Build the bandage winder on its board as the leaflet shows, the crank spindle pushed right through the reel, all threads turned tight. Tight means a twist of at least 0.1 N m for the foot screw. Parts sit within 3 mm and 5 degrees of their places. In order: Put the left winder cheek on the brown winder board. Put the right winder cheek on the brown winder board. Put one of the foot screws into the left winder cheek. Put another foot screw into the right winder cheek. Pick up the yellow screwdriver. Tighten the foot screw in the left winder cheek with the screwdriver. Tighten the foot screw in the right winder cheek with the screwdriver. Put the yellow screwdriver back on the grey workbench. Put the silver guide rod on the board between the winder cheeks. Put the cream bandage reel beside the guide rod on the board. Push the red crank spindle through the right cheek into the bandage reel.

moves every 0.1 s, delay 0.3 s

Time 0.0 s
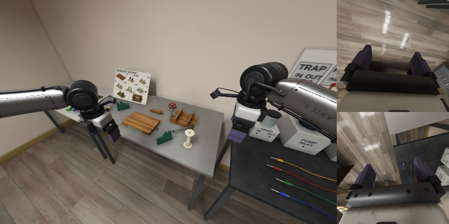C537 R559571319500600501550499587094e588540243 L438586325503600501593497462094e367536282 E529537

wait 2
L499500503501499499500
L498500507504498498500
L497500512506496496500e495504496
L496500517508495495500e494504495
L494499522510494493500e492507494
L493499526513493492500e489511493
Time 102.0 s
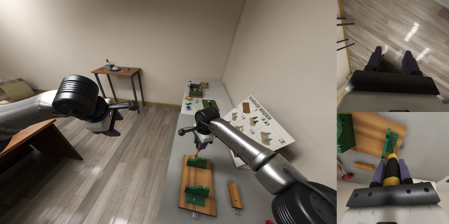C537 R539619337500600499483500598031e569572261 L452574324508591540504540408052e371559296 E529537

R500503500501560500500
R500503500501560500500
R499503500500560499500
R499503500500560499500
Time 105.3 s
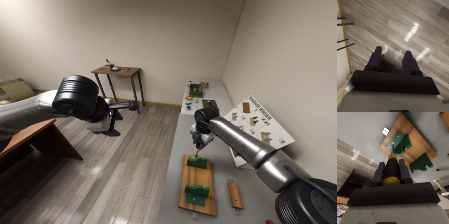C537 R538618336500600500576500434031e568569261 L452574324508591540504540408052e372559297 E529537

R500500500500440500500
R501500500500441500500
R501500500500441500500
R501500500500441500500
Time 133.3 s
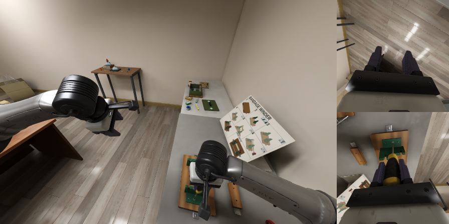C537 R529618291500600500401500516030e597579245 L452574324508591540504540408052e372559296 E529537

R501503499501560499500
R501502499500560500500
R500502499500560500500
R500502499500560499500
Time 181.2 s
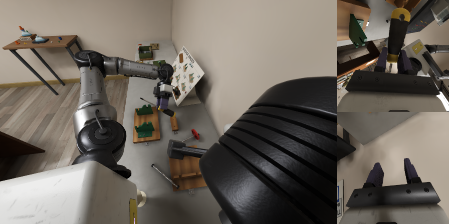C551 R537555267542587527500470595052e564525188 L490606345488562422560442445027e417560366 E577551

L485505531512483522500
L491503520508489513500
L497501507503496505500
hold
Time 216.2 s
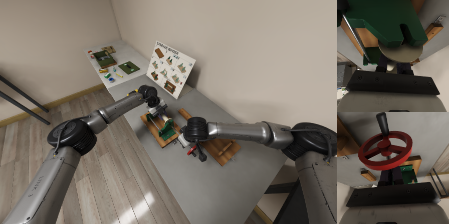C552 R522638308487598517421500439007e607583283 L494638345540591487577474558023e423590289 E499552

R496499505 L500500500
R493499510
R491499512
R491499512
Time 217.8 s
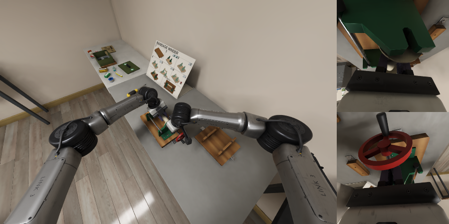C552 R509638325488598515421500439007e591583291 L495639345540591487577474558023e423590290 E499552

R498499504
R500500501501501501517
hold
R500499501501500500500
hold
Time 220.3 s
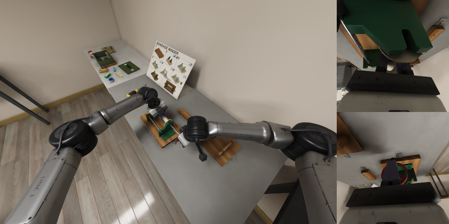C552 R521637309488598516421500439000e607583283 L495639345540591487577474558023e423590289 E499552

R477497531
R479497529
R481497526
R484497521
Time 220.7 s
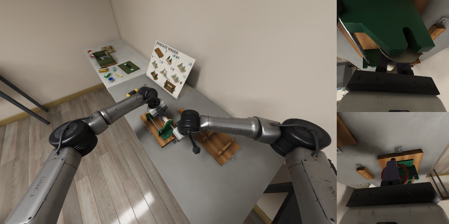C552 R516638316489598515421500439000e600583287 L495639345540591487577474558023e423590290 E499552

R487497518
R488497517
R488497515
R491497512
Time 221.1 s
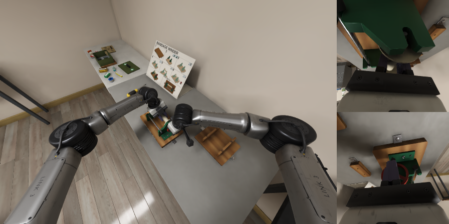C552 R510638323489598515421500439000e592583290 L495639345540591487577474558023e423590290 E499552

hold
hold
hold
R496497505
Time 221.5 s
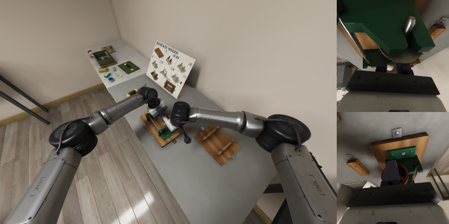C552 R509638326489598515421500439000e589583291 L495639345540591487577474558023e423590290 E499552

R499497501
R503497495
R508498490 L498499502501500500521
R508500490
L500500499
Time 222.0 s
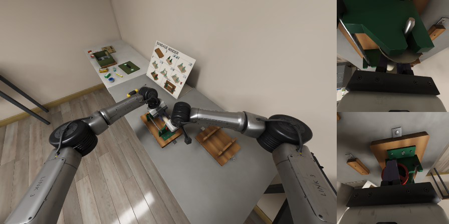C552 R509637325488598516421500439000e590583291 L495639345540591487577474558023e423590289 E499552

hold
hold
hold
R501499499 L500499500
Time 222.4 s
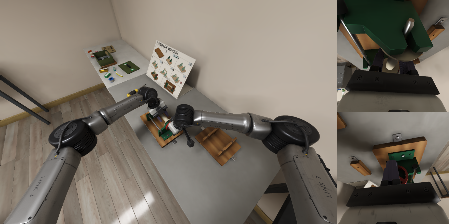C552 R511637322487598517421500439000e594583289 L494639345540591488577474558044e423590289 E499552

R504491494 L499490500
R508480488500500500540 L498479501
R511469485500500500540 L497471502
R512461485500500500540 L496468502
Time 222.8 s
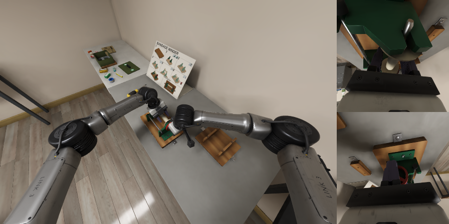C552 R511637322487598517421500439000e594582289 L494639345540591488577474558044e423590289 E499552

R512454485500500500540 L495463502
R511452485500500500540 L494457502
R509459488500500500540 L493453502
R506470491499500500540 L493454502
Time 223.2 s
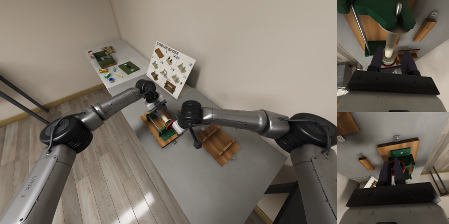C552 R517620315487598517421500439020e602574287 L493625346540591488577474558044e420583290 E499552

R503485495499500500540 L495463501
R501495499500500500540 L496474501
R500500500500500500538 L498487500
R500500500
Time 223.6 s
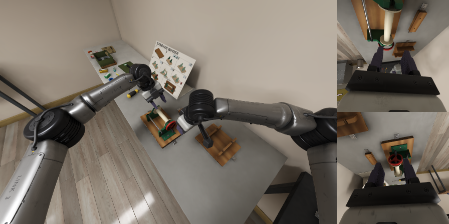C552 R519607311487598517421500439056e605567285 L490606347540591488577473558044e419573290 E499552

hold
hold
hold
hold
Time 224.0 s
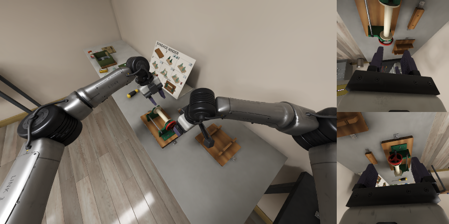C552 R520607311487598517421500439092e605567285 L490603347540591488577474558044e419572290 E499552

hold
hold
hold
hold
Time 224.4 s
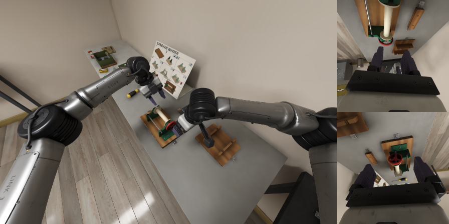C552 R520607311487598517421500439094e605567285 L490603347540591488577474558044e419572290 E499552

hold
hold
hold
hold
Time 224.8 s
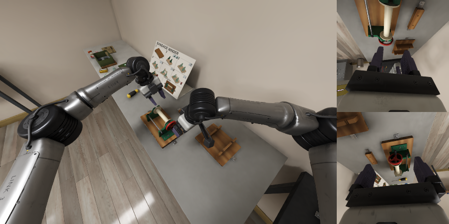C552 R520607311487598517421500439094e605567285 L490603347540591488577474558044e419572290 E499552

done
